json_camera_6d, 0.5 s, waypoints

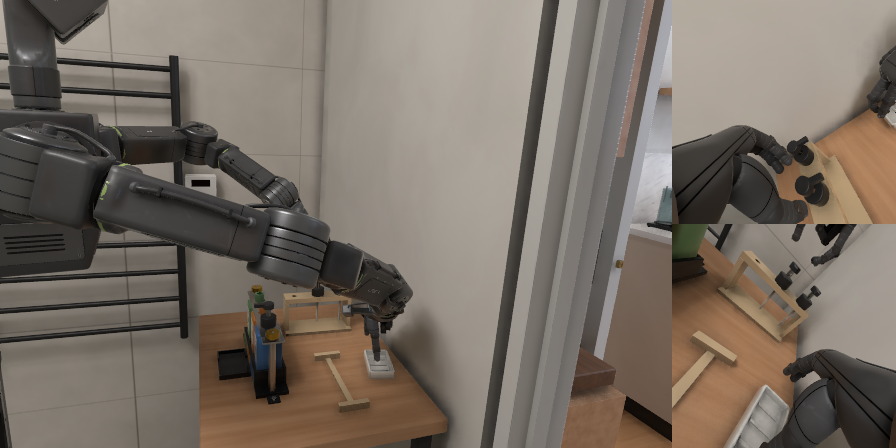R 81 260 937, 2 96 29, -8 -28 96, 81, tips 13 -10 103, 20 89 104, 5 90 105, -8 34 55, -18 33 50. L -49 103 1075, -5 97 22, -89 6 -46, 38, tips 12 -14 104, 20 -65 106, 5 -64 106, -9 -33 55, -18 -33 50. Base. Camera 517, 4 -97 -23
{"right": {"position": [0.081, 0.260, 0.937], "rotation": [-0.997, 0.039, -0.067, -0.076, -0.285, 0.956], "gripper": 0.081, "thumb": [0.013, -0.010, 0.103], "index": [0.020, 0.089, 0.104], "middle": [0.005, 0.090, 0.105], "ring": [-0.008, 0.034, 0.055], "little": [-0.018, 0.033, 0.050]}, "left": {"position": [-0.049, 0.103, 1.075], "rotation": [0.462, 0.217, -0.860, -0.886, 0.063, -0.460], "gripper": 0.038, "thumb": [0.012, -0.014, 0.104], "index": [0.020, -0.065, 0.106], "middle": [0.005, -0.064, 0.106], "ring": [-0.009, -0.033, 0.055], "little": [-0.018, -0.033, 0.050]}, "base": [0.000, 0.000, 0.000]}

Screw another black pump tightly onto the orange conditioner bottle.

{"right": {"position": [0.081, 0.260, 0.937], "rotation": [-0.997, 0.039, -0.067, -0.076, -0.286, 0.955], "gripper": 0.081, "thumb": [0.013, -0.010, 0.103], "index": [0.020, 0.090, 0.104], "middle": [0.005, 0.090, 0.105], "ring": [-0.008, 0.034, 0.055], "little": [-0.017, 0.033, 0.050]}, "left": {"position": [-0.042, 0.109, 1.080], "rotation": [0.553, 0.215, -0.805, -0.832, 0.088, -0.548], "gripper": 0.038, "thumb": [0.012, -0.014, 0.105], "index": [0.020, -0.065, 0.106], "middle": [0.005, -0.064, 0.106], "ring": [-0.009, -0.033, 0.055], "little": [-0.018, -0.033, 0.050]}, "base": [0.000, 0.000, 0.000]}
